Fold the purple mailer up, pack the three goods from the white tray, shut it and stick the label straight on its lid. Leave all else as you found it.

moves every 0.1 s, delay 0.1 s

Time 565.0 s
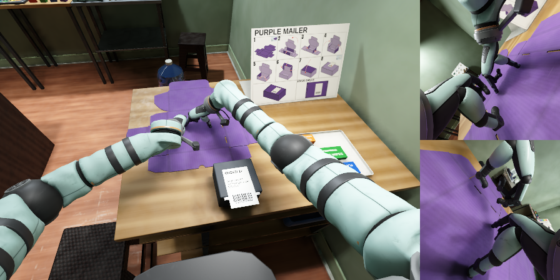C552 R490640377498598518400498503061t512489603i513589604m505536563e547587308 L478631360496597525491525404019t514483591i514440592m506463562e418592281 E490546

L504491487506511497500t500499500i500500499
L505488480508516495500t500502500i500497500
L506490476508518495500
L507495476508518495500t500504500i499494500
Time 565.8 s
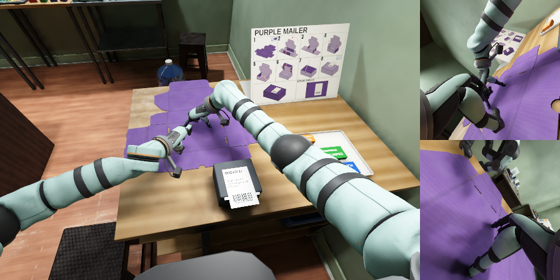C552 R490640377498598518400498503061t513489603i513589604m505536563e547587308 L483627346522588541457547423025t513486591i513435591m505463562e401593270 E490546

L481502487503515497500
L469499491501514498500
L464500493501514498500
L464504493501514499500
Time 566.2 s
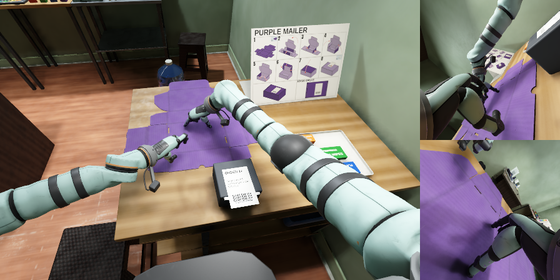C552 R490640377498598518400498503061t513490603i513589604m505536563e547587308 L477628339536584540443554438028t513489591i513433591m505463562e390588265 E490546

L465506493500514499500
L472506494500511499500
L486503497
hold
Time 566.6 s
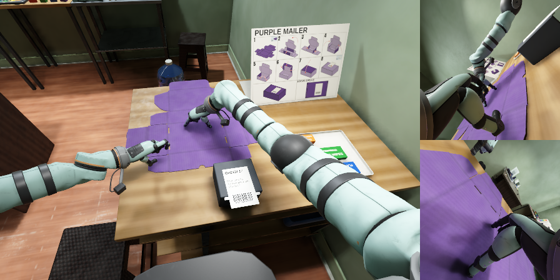C552 R490640377498598518400498503061t513489603i513589604m505536563e548587308 L463630335545583533433556451029t513489591i513433591m505463562e382577262 E490546

L500499501
Rt509509502
R502496498500501503500 L498498503498497502500t500504503i499495504
R504477498500503503500 L492495510494491505500t500509509i499489510
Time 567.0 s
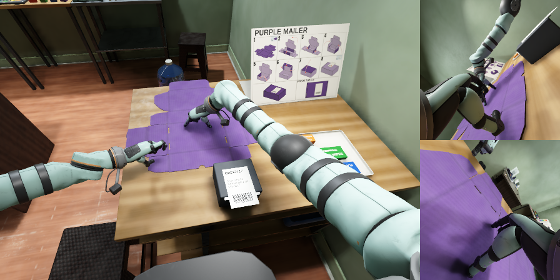C552 R490640377498598518400498503061t513489603i513589604m505536563e548587308 L462631335546583533433556452029t513489591i513433591m505463562e382576262 E490546

R512465498499509502500 L488492515491486508500t501513512i500484513
R525471499499519500500t496496499 L488491515491484509500t499516510i501487509
R534482499498526498500t493493498 L488491515491484510500t500514505i501492504
R538489500498528498500t493492498 L488492515491484510500t500508501i500495500e509468521
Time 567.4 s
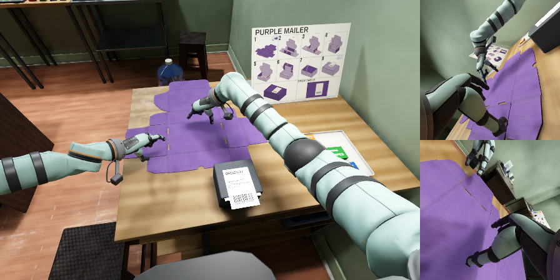C552 R496629376500599517402497518053t521497605i513589604m505536563e558591305 L456629341531590530439543434050t513502602i512416604m505463562e382567265 E490546

R539494501498528498500t495495499 L486492516491484509500t500504499e513466523
R539495501498528498500 L486493517491484509500t500501500e516468523
R539494501498528498500 L486494518490484510500e519472522
R539495501498528497500 L487495518490484510500e522477522
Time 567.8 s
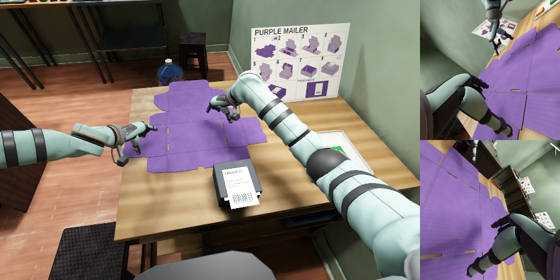C552 R513626377510599512419501558061t513489603i513589604m505536563e571595302 L449626348511597522453525415060t513510603i513412604m505463562e386553275 E490546

R539498503498528497500 L489497519491484509500e526480523
R538502506499528497500 L490501519491484509500e530483523
R533508508499523497500 L491503520491484510500
R525514510499513498500 L492506521491484510500
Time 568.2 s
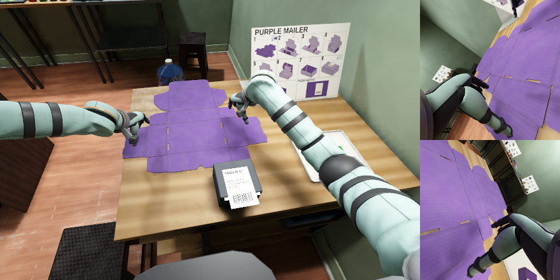C552 R531626379517598503451506587061t513490603i513589604m505536563e577596299 L443626357494600508473506404060t513511603i513412604m505463562e397544284 E490546

R517514509500505499500 L494508520493487508500
R507506504 L495509517496493504500
L497508512499497501500
R499498498 L499503505
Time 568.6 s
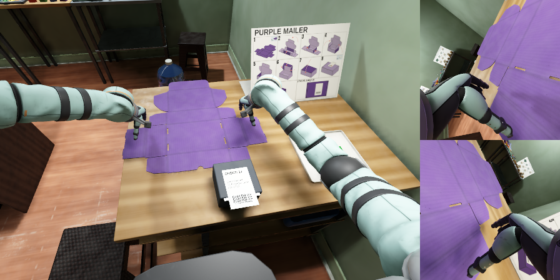C552 R538631382519598500462507592061t513490603i513589604m505536563e577596298 L439630365483598494492493401060t513510603i513412604m505463562e409545291 E490546

hold
L500499498
hold
hold
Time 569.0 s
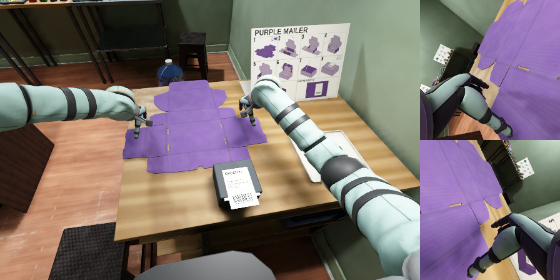C552 R538631382519598501462507592061t513490603i513589604m505536563e578596299 L439631367483598495493493400060t513510603i513412604m505463562e411547292 E490546

hold
R499497498 L499499498
hold
hold
hold
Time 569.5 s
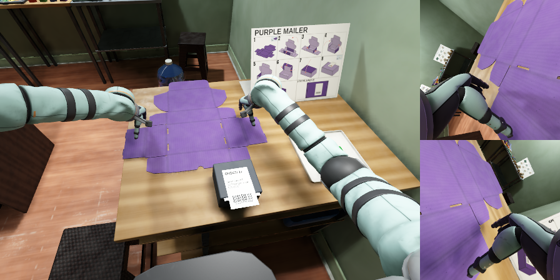C552 R538631382519598501462507592061t513490603i513589604m505536563e578596299 L439631367483598495493493400060t513510603i513412604m505463562e411547292 E490546

hold
R500498499
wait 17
R499505498 L499505498
R499512498 L498512498500500501500
R499514499 L498514499
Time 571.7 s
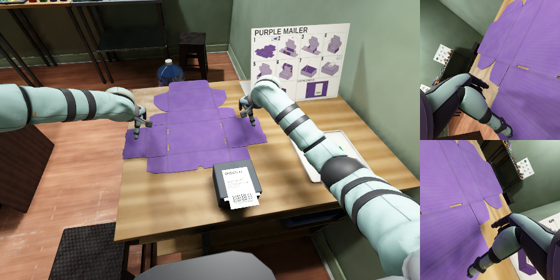C552 R538632382519598501462507592061t513490603i513589604m505536563e578597298 L439633367483598495493493401060t513510603i513412604m505463562e411548292 E490546

R499514499 L498513499
R499512498 L499511499
R500508497500501501500 L500508498
R500503495 L501503494500500500500
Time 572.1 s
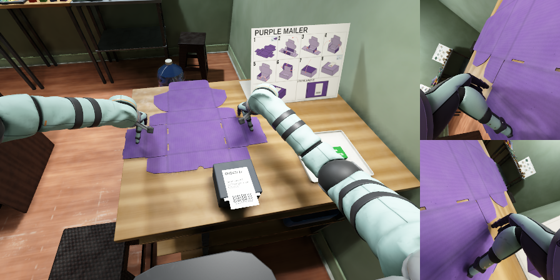C552 R538639382519598500462507592061t513490603i513589604m505536563e577598297 L438639367482598494493493401060t513510603i513412604m505463562e412553292 E490546

R499500492500500500500 L501501491
R493499492 L494500492i501499500
R486499493 L486500493
R477499493 L477500491e487496494
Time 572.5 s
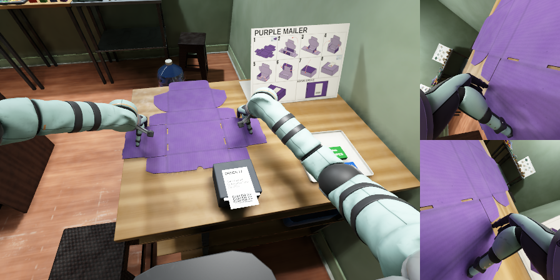C552 R536640380518598500462507592061t513490603i512590603m505536563e576600296 L437640365482598495493493400061t513510603i512410604m505463562e410553292 E490546

R470499492i501498501 L470500489i501501501e484496493
R468499491 L467500489e482496490
R467499490500499500500 L467500489i500503501
R467499490 L467500488499499500500
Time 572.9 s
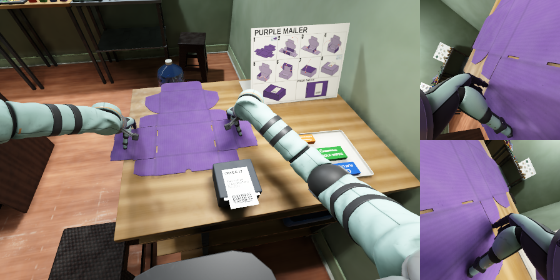C552 R525640377518598501462507592061t513490603i512589604m505536563e570601297 L426640361482598495492494400062t513511603i514408603m505463562e403550288 E490546

R468499491i502499501 L467500488i499504502
R469499491499499500500 L468501489
R470499491 L470501490i499501500
R474499492i503499501 L475501491i500499500
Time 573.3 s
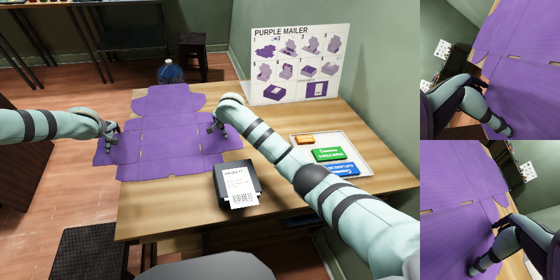C552 R511640373518598501461507592060t513490603i512589604m505536563e562602297 L412641357482598494493493400061t513511603i513412604m505463562e395550283 E490546

R480500493 L480500492
R485500494i502500500 L485499493
R489499494 L489498493
R491499492i502500500 L492498493
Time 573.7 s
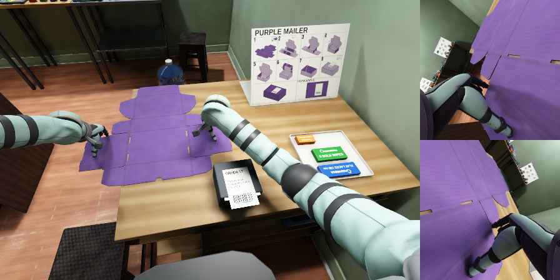C552 R501640370519598501461507592060t513490603i513589604m505536563e555602297 L402641354482598494493493401061t513511603i513412604m505463562e390549279 E490546

R494500491 L494498492
R496500490 L496498490e496497496
R498499488i502502500 L498498487e495497495
R500500485 L500498485e493498493
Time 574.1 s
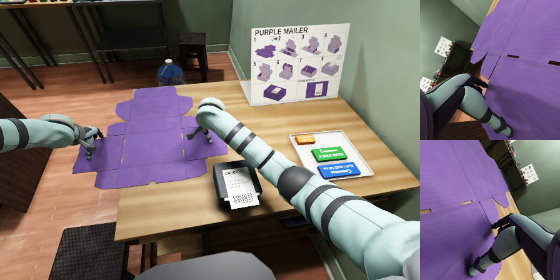C552 R498640367518598501461507592060t513490603i513587604m505536563e554604296 L399641350482598494493493400061t513511603i513411604m505463562e388548276 E490546

R502500483 L501498483e492499491
R503499482 L503499481e492499491
R503499481 L503499481
R503500481 L503499481
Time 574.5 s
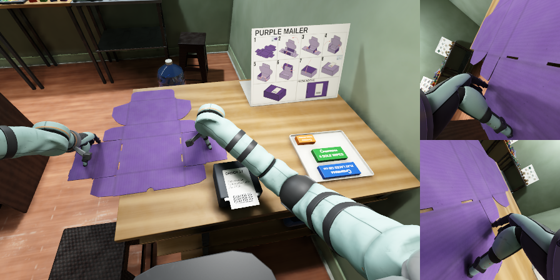C552 R498640360518598501461507592061t513490603i514591603m505536563e556607292 L399641344482598494493493400061t513511603i513411604m505463562e383547271 E490546

R503499482i500497501 L503498482
R503499485 L503499485
R503499488i500497501 L502499488
R502499493i500497501 L501498493
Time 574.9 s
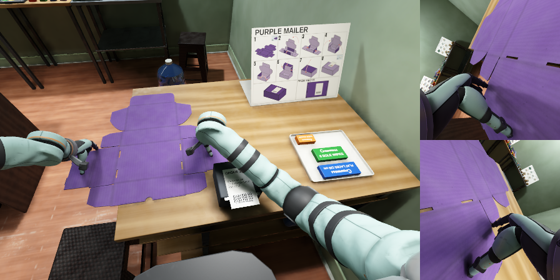C552 R499640353518598501461507592061t513490603i514591603m505536563e557611287 L400641336482598494493493400061t513511603i513411604m505463562e380547267 E490546

Ri500497501
hold
Ri499496501
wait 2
L502498499
hold
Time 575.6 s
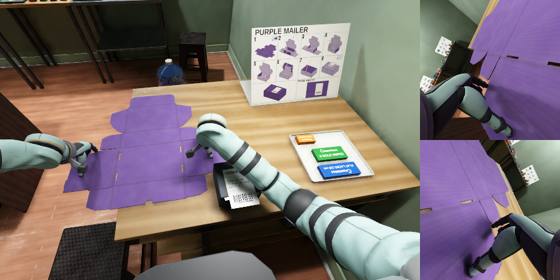C552 R499639351518598501461507592061t513490603i513589604m505536563e557612286 L400641335482598494493493400061t513511603i513411604m505463562e379547265 E490546

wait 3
Ri501496501
Ri501495501
Ri501494502
Ri501493502
Ri501491502
Ri501491502
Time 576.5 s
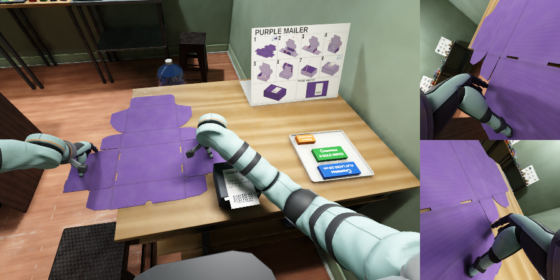C552 R499639351518598501461507592060t513490603i513588604m505536563e557612286 L400641335482598494493493400061t513511603i513411604m505463562e379547265 E490546

Ri501490502
Ri501491502
Ri501490502
Ri501490502 L502499500e498509497
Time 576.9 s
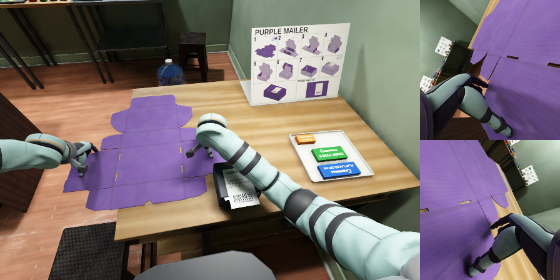C552 R499639351518598501461506592058t513490603i513584605m505536563e557612286 L400641335482598494493493400061t513511603i513411604m505463562e379547266 E490546

Le492521487
Le491527484
Le493528484
L501498499e495530484
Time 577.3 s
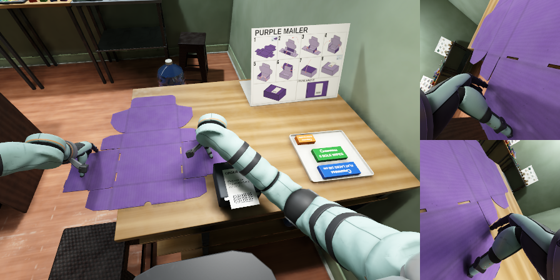C552 R499639351518598501461506592057t513490603i513582605m505536563e558612286 L400641335482598494493493401061t513511603i513411604m505463562e376554261 E490546

Le497532484
Le499533484
Le502535485
Le505536485
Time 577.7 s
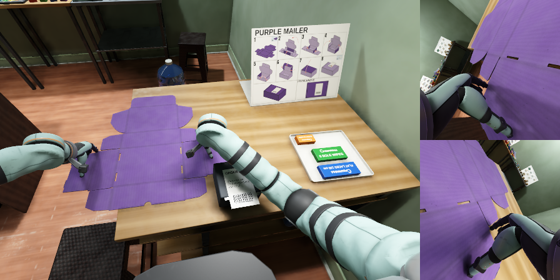C552 R499639352518598501461506592057t513490603i513581605m505536563e558612286 L400641335482598494493492401061t513511603i513411604m505463562e375567254 E490546

Le509538486
Le513540487
Le518542489
Le523543491
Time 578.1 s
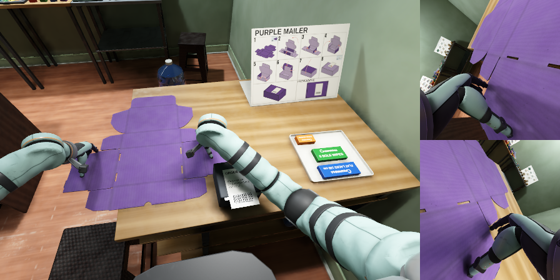C552 R499639352518598501461506592057t513490603i513581605m505536563e558612286 L400641335483598494493492401061t513511603i513411604m505463562e378584247 E490546

Le528542493
Le534541496
Le536536499
hold
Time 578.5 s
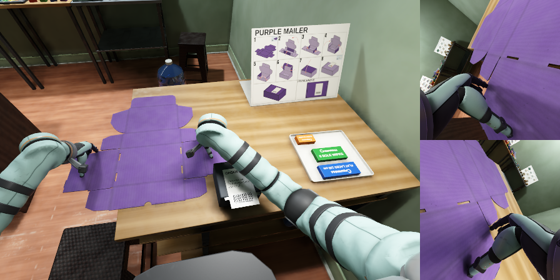C552 R499639352518598501461506592057t513490603i513581605m505536563e558612286 L400641335483598494493492401061t513511603i513411604m505463562e390603243 E490546

Le508506502
hold
hold
hold
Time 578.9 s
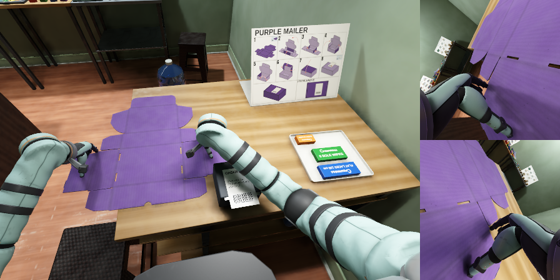C552 R499639352518598501461506592057t513490603i513581605m505536563e557612286 L400641335482598494493493401061t513511603i513411604m505463562e396608243 E490546

hold
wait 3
R499482498499488501500 L500491501
R493464497498476502500 L501484501t500497501i500503501
R478468495498473503500i500506499 L504481495502505498500t500492501i500508501
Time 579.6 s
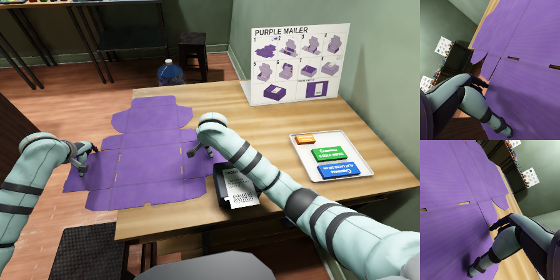C552 R498636351517598502454506589054t513490603i514577606m505536563e559611287 L400640335482598494493493401061t513511603i513411604m505463562e395607243 E490546

R464481493498473504500i499512498 L507481487504512494500t500489498i499513495
R456490492498473504500i499513498 L508487481506517491500t500488493i500514489
R453494491499472505500e485481519 L510494477507521490500t500488488i500512487
R452496491499472505500i500503499e486476522 L514497474508523489500t500490488i500506492
